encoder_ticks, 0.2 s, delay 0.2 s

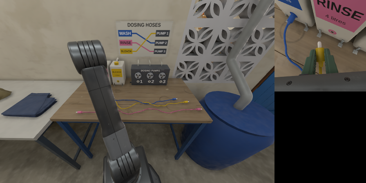R joints -15 36 70 1 39 -1, 726 111 123, 55 15 -82, 26 -96 0, 16. Torso joints 348. Base. Camera -84 -22 553, 77 -20 -61, -26 -97 0
1879,2456,2848,2055,2489,2040,16,348,0,0,2048

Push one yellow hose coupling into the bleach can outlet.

1928,2455,2937,1886,2421,2310,0,348,0,0,2048
